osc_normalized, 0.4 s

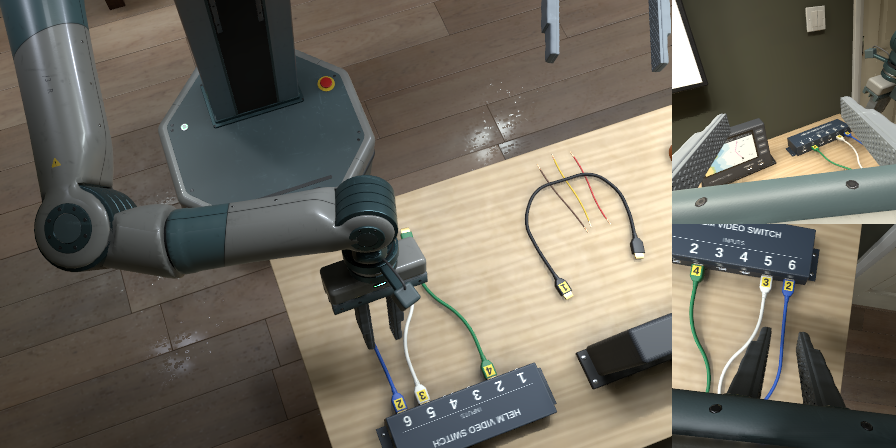R 695 20 123, 40 0 -92, 1 -100 0, 30. L 483 397 338, 91 -42 -7, -42 -91 1, 128. Camera 821 -101 1049, -31 12 -94, 34 94 1

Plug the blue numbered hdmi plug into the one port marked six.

[-0.001, 0.002, 0.005, 0.000, 0.000, 0.000, 0.54, 0.000, 0.000, 0.000, 0.000, 0.000, 0.000, -1.00]
